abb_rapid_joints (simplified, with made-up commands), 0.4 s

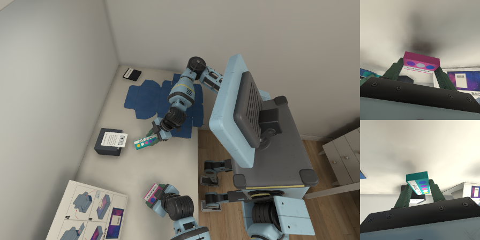R joints 134 37 -101 118 62 -64 61, 555 -83 71, 56 24 -79, -47 88 -7, 45. L joints 138 58 -105 130 -110 58 -133, 499 178 57, 47 -29 -84, 53 85 0, 78. Torso joints 329. Base. Camera 470 298 863, -7 -55 -83, -99 -5 11
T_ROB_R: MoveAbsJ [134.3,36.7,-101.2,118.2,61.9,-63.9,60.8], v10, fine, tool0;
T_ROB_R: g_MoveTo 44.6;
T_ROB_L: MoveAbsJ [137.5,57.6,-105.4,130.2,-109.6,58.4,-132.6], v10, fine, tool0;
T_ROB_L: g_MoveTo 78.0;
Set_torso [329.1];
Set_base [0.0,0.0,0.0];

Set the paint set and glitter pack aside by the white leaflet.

T_ROB_R: MoveAbsJ [131.9,15.5,-99.3,110.4,58.0,-72.9,76.8], v400, fine, tool0;
T_ROB_R: g_MoveTo 36.0;
T_ROB_L: MoveAbsJ [138.5,74.9,-106.5,133.3,-102.1,56.3,-152.8], v300, fine, tool0;
T_ROB_L: g_MoveTo 68.3;
Set_torso [331.1];
Set_base [-0.2,-0.2,0.0];
